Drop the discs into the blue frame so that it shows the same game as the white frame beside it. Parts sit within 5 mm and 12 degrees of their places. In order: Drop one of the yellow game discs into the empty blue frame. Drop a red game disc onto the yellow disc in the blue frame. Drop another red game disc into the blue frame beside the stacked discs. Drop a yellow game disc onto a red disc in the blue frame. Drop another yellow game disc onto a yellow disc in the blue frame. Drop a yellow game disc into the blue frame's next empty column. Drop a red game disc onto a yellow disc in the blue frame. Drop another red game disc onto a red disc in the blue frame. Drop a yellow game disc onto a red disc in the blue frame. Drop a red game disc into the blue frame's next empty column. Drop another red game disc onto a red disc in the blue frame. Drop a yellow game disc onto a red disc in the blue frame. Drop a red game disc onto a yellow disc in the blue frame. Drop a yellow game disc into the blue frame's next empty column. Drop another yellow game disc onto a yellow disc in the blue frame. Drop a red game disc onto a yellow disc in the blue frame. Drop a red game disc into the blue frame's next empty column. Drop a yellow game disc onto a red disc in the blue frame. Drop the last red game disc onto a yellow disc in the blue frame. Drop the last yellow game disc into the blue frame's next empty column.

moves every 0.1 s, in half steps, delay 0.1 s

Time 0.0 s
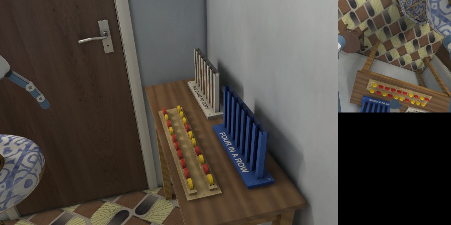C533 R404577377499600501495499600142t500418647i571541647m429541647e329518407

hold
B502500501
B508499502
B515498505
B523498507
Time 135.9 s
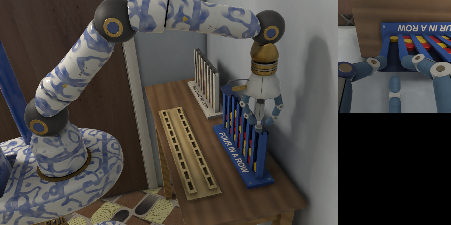C533 R546615408500600500532500595029t500478646i519510646m479512647e465542411

R490474502t500489500i510506500m491505500
R469458507t500484500i514508500m486508500
R447448511t500482500i516510500m484509500
R426448516t500482500i517510500m483510500
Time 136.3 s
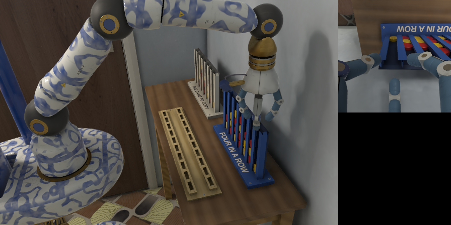C533 R543611408500600500532500595048t500467647i528516646m472516647e462539412

R416454518t500486500i514508500m487508500
R409464520i509505500
R405472519t500496500
R405478519
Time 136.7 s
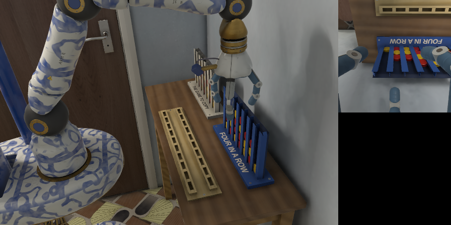C533 R526601412501600500532500595086t500449647i544525647m456526647e445527414

R410482518
R429490516m499500500
R450494511
R473498506
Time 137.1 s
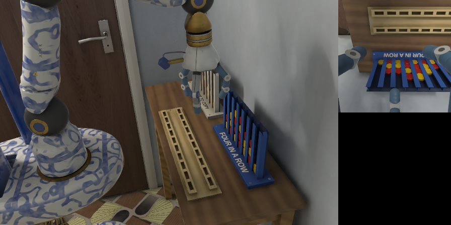C533 R508598416501600500532500595089t500447647i546526647m455526647e428520415

hold
hold
hold
hold
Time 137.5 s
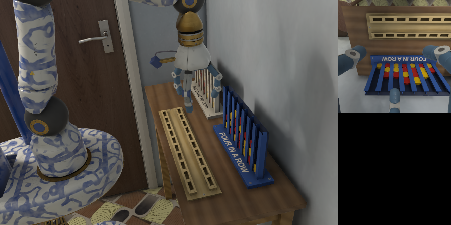C533 R505597417500600500532500595089t500447647i546526647m454526647e425519415

hold
hold
hold
hold
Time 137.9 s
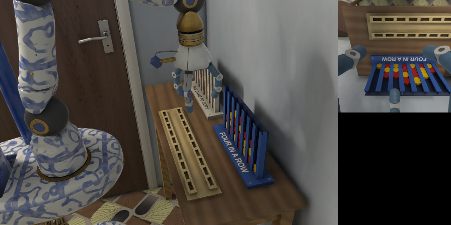C533 R505597417500600500532500595089t500447647i546526647m454526647e425519415

hold
hold
hold
hold
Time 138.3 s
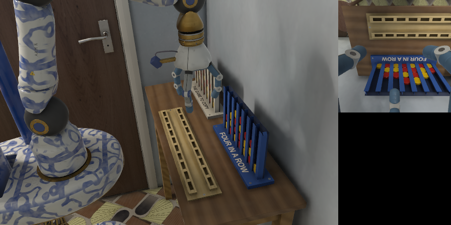C533 R505597417500600500532500595089t500447647i546526647m454526647e425519415

done
